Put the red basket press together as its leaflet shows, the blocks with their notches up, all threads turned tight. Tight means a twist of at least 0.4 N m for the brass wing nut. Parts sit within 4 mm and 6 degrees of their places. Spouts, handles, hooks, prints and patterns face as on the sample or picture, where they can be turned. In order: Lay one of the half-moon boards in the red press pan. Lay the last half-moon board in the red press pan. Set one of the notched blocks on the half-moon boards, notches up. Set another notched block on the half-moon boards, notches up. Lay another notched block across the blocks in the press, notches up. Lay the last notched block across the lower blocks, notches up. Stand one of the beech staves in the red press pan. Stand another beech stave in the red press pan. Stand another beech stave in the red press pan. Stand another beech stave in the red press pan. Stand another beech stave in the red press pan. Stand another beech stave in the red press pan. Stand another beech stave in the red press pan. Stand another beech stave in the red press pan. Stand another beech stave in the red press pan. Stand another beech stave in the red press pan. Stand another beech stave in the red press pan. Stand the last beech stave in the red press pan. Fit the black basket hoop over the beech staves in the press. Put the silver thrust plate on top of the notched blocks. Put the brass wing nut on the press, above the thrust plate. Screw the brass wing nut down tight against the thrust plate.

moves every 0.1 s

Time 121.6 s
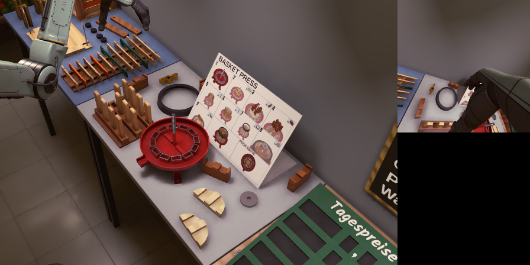C546 R440688554500600500597500523115t519487648i527625649m505626650r484626645e389687482

hold
hold
R500501500e499498497
Re498495495
Re498493494
R500500499e498492493
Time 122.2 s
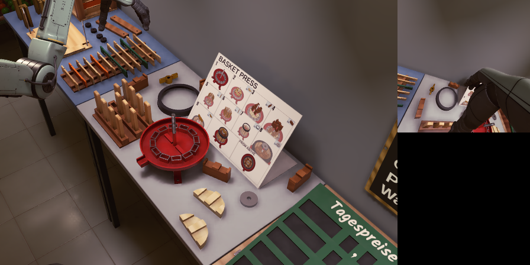C546 R440689554500600500597500523115t519487648i527625649m505626650r484626645e388685480

Re498492494
Re498494496
hold
hold
R500499500
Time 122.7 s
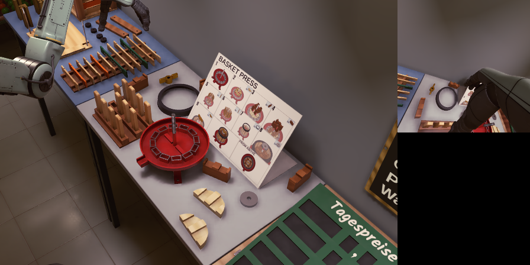C546 R440689554500600500597500523115t519487648i527625649m505626650r484626645e387683478

hold
hold
hold
B505500500
B516500500
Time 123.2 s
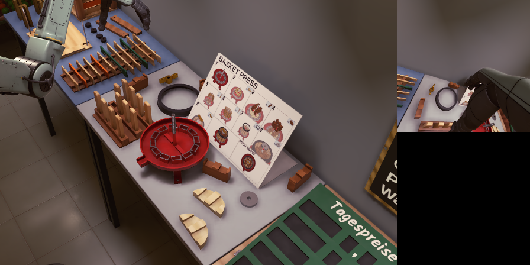C546 R441688554500600500597500523115t519487648i527625649m505626650r484626645e388683478

B530500500
B540500499
B543500499
B540500499
B530500499
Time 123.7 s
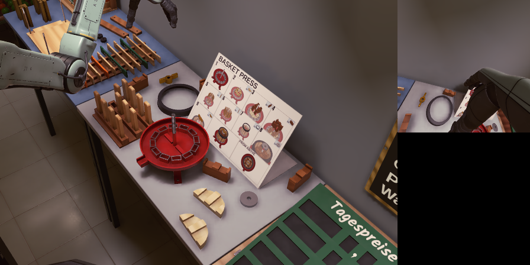C546 R463689559500600500597500523115t519487648i527625649m505626650r484626645e408683483

B515500500
hold
hold
hold
hold
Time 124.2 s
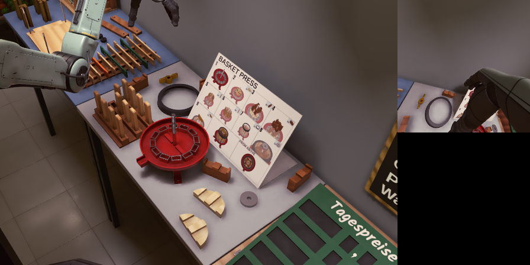C546 R463688559500600500597500523115t519487648i527625649m505626650r484626645e411683484

hold
hold
hold
hold
hold
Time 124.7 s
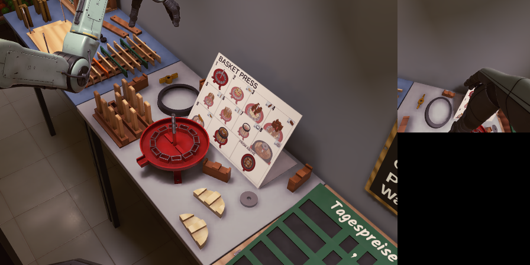C546 R464688559500600500597500523115t519487648i527625649m505626650r484626645e411683484

hold
Ri499500500m500497500
Ri497500500m500477497r500485501
Ri495500500m501444479r500454492
Ri494500499m502436451r502429461
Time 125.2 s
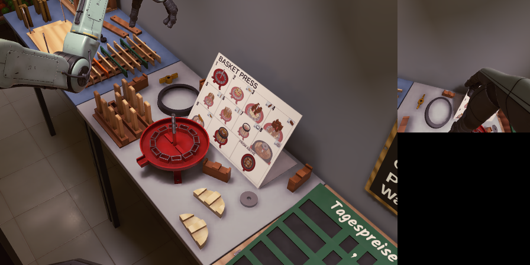C546 R464688559500600500597500523096t519487648i523624649m506580637r484590642e411683484

Rm502457448r503443442
Rm502485465r503474451
hold
Rm500500496r500499492
Rt500501500i499501500r500501494
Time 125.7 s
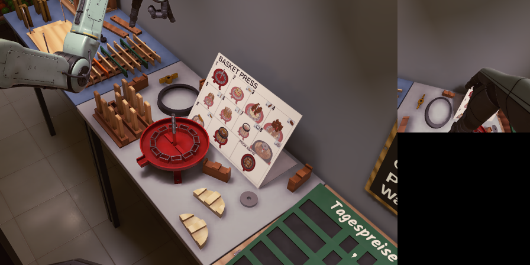C546 R464688559500600500597500523080t520487648i520620650m508553590r487547583e411683484

R502500498500499500500t500504501i499497500m500500499r500501496
R506500495500497499500t500507501i500494500
R516500486501491498500t500509501i500491500
R528500476502484498500t500510500i500491499
R539500466503479497500t500510500i500490500
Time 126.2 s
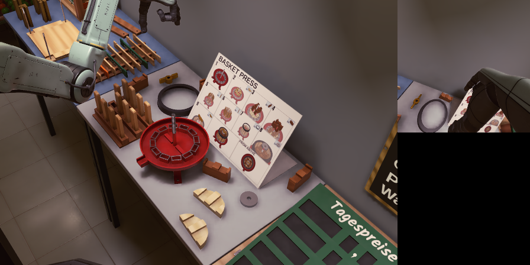C546 R473688552503600502592497540062t520500649i520608650m508553590r487548580e415687478

R545499460503475495500t500510500i500490497
R546500457502473495500t500510500i500490492
R543500456501473495500t500510495i501490487
R540502455501473495500t500511487i502491484
R537506454500473495500t501509484i502492489
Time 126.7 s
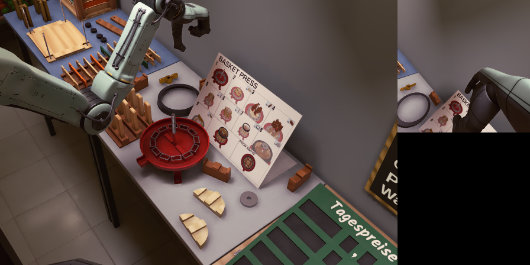C546 R497689528510599508559488580035t520518640i521590633m508553590r487548580e429694457

R533517452499473496500t502507486i502492495
R529531450499474497500t501507492i501491499
R524541449498474497500t501509496i501495500
R519545450498474498500t500510499i500496500
R515548448497474499500
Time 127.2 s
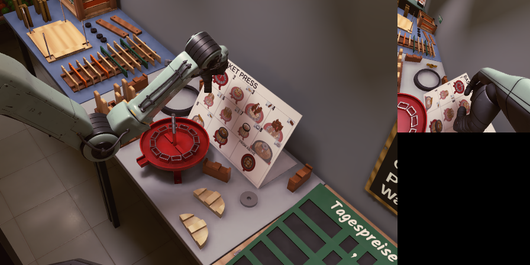C546 R510706503511599510517488598019t522529629i523581630m508553590r487548580e437698437

R512549445496473499500t500502500i500498500
R508549443496473499500t500501500
R505549441496473500500
R501548441495473501500t501503498i501495498m500500499r500500498
R499547441495474502500t500501500i500499500m500500501r500500499
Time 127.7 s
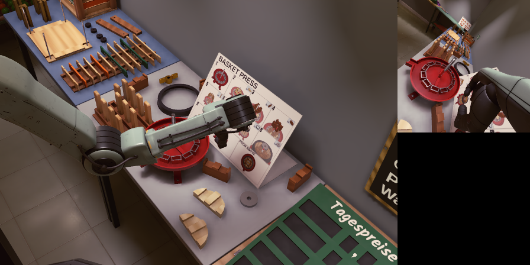C546 R514736468506599509462494592011t522534628i524577630m508553589r487548579e443697425

R497546443495475502500i500501500m500500501r500500501
R496545447495477502500r500500501
R495544455495480503500
R497541468496485502500
R498535481497491501500
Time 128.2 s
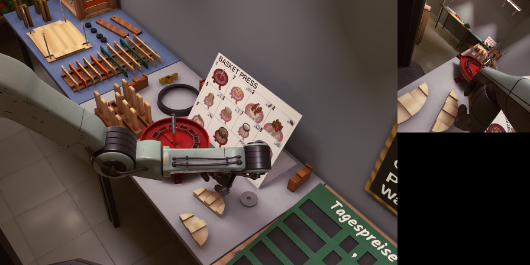C546 R511760444499600505432496573013t522534629i523579630m508553590r487548580e451691418

R499522492
R500510498
hold
R500501501
hold
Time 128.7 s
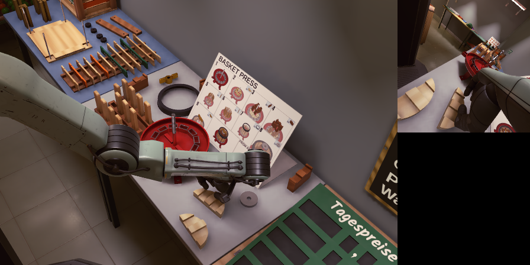C546 R511765443499600503431497572013t522534629i523579630m508553590r487548580e453689418

hold
hold
hold
R499500500500499500500
R499502501
R499507501
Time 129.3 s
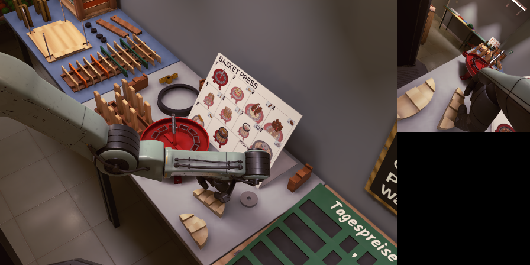C546 R511765443499600503430497571013t522534629i523579630m508553590r487548580e453689418

R500513500
R500517500
R500517500500500499500
R500513500
R500508500
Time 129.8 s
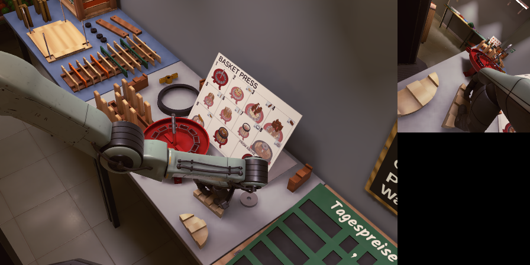C546 R511773443499600503430497571013t522534629i523579630m508553590r487548580e456687418

hold
hold
hold
Rt500504500i500497501
Rt500505500i500496501
Ri500495500
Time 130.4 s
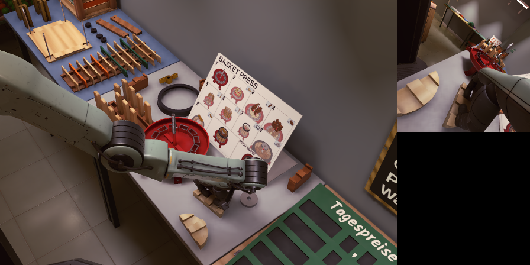C546 R511774443500600503430498571009t522537629i523577631m508553590r487548580e456686418

R500500500i501494500
Ri501494500
Rt500498499i500498499m500500499
Rt501501498i501498498m500500497r500500497
Rt501502498i500499498m500499496r500500496
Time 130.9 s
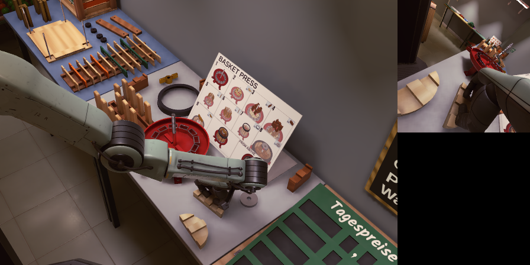C546 R511774443500600503430498571007t522536629i524573631m508553589r487548579e456686418

Rt501505499i501497499m500500496
Rt500505499i500496499m500500496r500500497
R500500500m500500496r500500497
Rt501506498i501494498m500500496r500500497
Rt501507497i501493497m500500496r500501497
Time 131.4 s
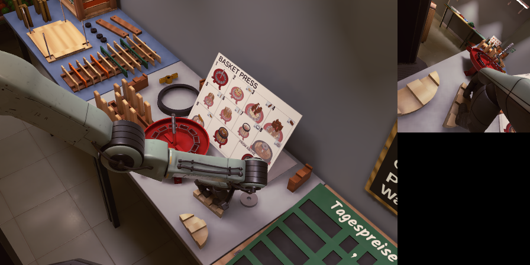C546 R511774443500600503430498571006t522537629i524573631m508552582r487549573e456686418

R500498500m500500496r500501497e501497500
R500492500e501490500
R500484500m500501497r500501497e501484500
R500481500e501481500
R499485500e501484500
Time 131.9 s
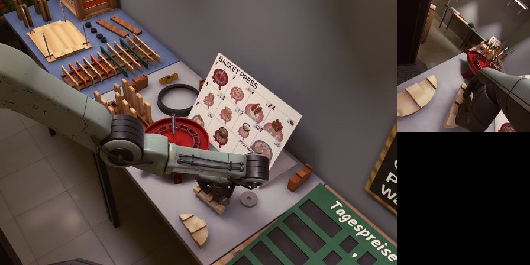C546 R511768443500600503430498571007t522537629i524573631m508553577r487550569e456680418

R500493500m500501499r500501499
hold
hold
R500499500
hold
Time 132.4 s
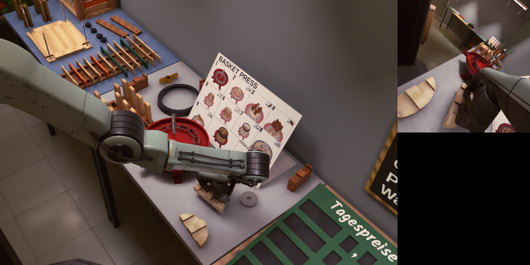C546 R511766443500600503430498571007t522537629i524573631m508554576r487551568e456678418

hold
R500497500
R500494501
R500485504500501501500
R500475509
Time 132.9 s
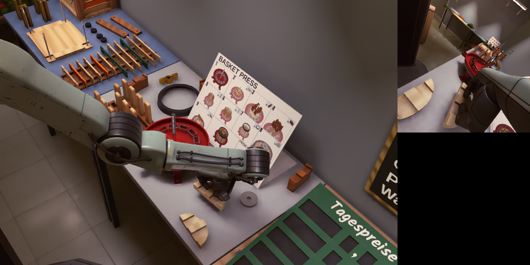C546 R511763444499600503430497572007t522537629i524573631m508554576r487551568e455680419

R502469523500501500500
R504469538500502500500
R502476549500503501500
R499485555500504501500
R491492555500504501500
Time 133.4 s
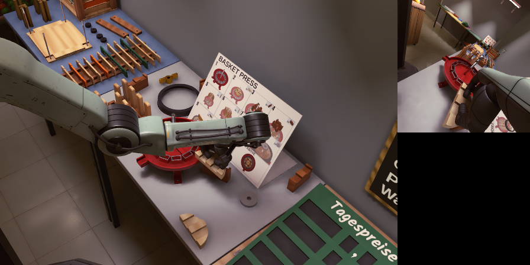C546 R512749465499600502434497575007t522537629i524573631m508554576r487551568e453680428

R482497551500504500500
R471500546501504500500
R463500542501504500500
R461503535500503500500
R463507529501503501500
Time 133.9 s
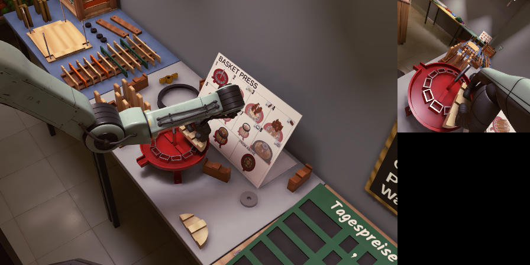C546 R496749490499600501439498579007t522537629i524573631m508554576r487551568e439689436

R475509519501502501500
R487508508
R496505502
R499502501
hold
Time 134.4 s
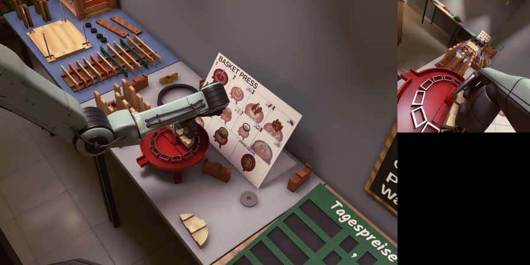C546 R488752495498600502441497580007t522537629i524573631m508554576r487551568e434692437

hold
hold
R500500499499500501500
R499499498498500502500
R499500498497500503500
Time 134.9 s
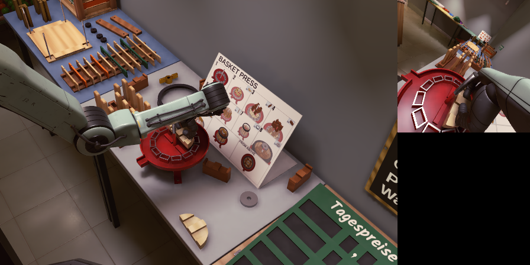C546 R488752495497600501441497580007t522537629i524573631m508554576r487551568e434692437

R498501499497500503500
R499502500
R499504500499500501500
R499506499
R500506499
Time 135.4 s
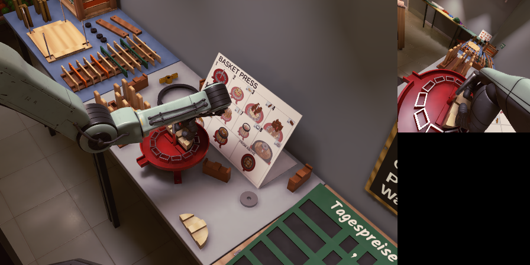C546 R487754494493600498441498581007t522537629i524573631m508554576r487551568e436691438

R501507500
R501508501
R500507501
R500506500
R500504500
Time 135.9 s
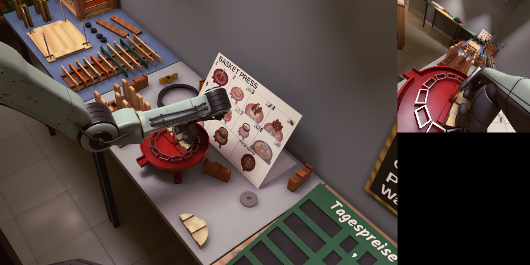C546 R487758495493600498441498581007t522537629i524573631m508554576r487551568e436690438

R500503499
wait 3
Rt500505498i501494497
Rt500502499i500498499
Rt500499500i500501500
hold
Rt500498500i500502500
hold
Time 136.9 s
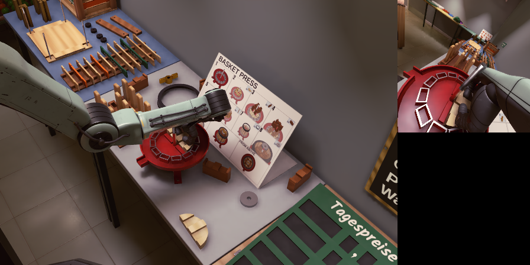C546 R487759494494600498441498581009t522536629i524574631m508554576r487551568e436690438

Rt500496500i499503500
Ri499504500
Rt500497500
Rt500498500
R500499500
R500496500
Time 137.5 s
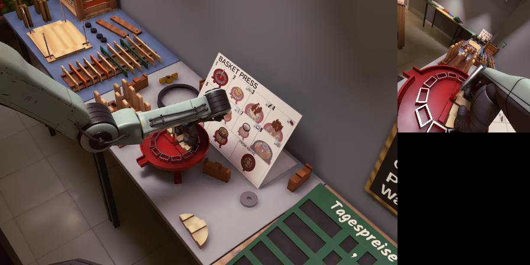C546 R487759494494600498441498581016t522532628i523578631m508554576r487551568e436690438

R500493499t500500501i500501500m500499503r500499503
R503491497t500502500m500498508r500499506
R508491493501500499500m500498509r500497508
R520494482502501497500m500500508r500499506
R533498471502501495500m500500505r500499505
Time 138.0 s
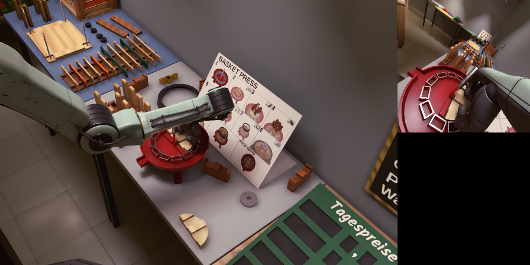C546 R490755492495600499441498581014t522533629i523579631m508552584r487549575e437690436

R541500462502501494500m500500504
R542501456502502494500m500500502r500500502
R536500453502502495500r500500501
R528500452502501496500
R519500451501501497500
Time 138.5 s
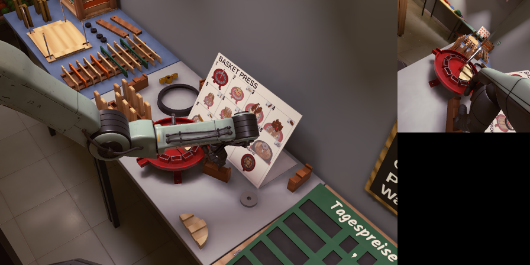C546 R512755467505600504443500582013t522533628i523579631m508552589r487548579e447685426

R509500450500502499500
R498500448499502501500
R489501447498502503500
R480508446498501504500
R474516446498501506500
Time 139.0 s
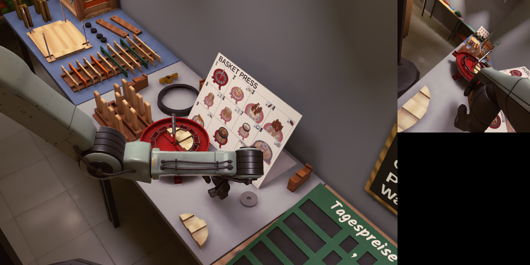C546 R510756438503600503446499584013t522533628i523579631m508552589r487548579e444688414

R472526451497502507500
R474532459497501506500
R482525474498500504500
R491514487498500502500
R496506496
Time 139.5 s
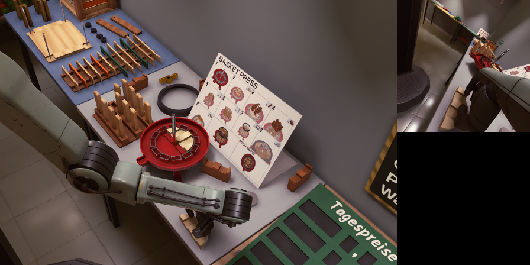C546 R499768419494600501448496585013t522533628i523579631m508552589r487548579e440691406

R498503500
hold
R500500500
hold
hold
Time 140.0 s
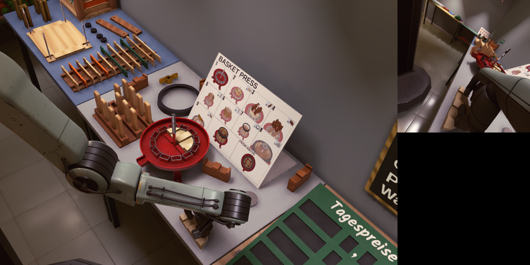C546 R498769418494600500448497585013t522533628i523579631m508552589r487548579e440691407

hold
R501500501
R501502501
R501507500
R500512500
R500511500
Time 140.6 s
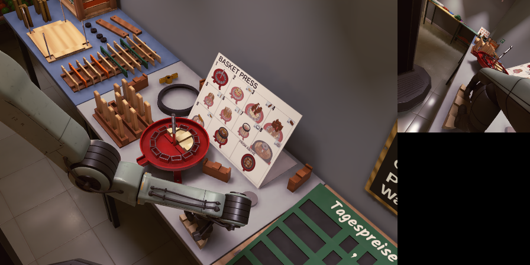C546 R498773419494600500448497585013t522533628i523579631m508552589r487548579e441690406

R500507500
R500503500
hold
hold
Rt500503500i500496499
Rt500505500i501494499
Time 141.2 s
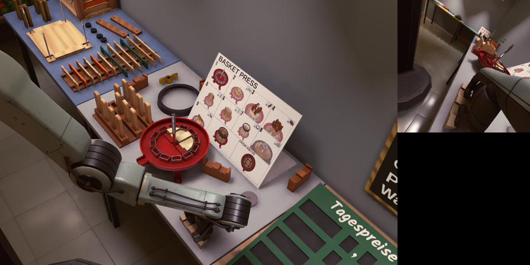C546 R499774419494600500448497585011t522535628i523577630m508552589r487548579e442690406

Ri501495500
Ri501495500
Ri500495500
Rt500498499i500499499
Rt500502498i500497498m500500498r500500498
Rt501505497i501495497m500500496r500500496
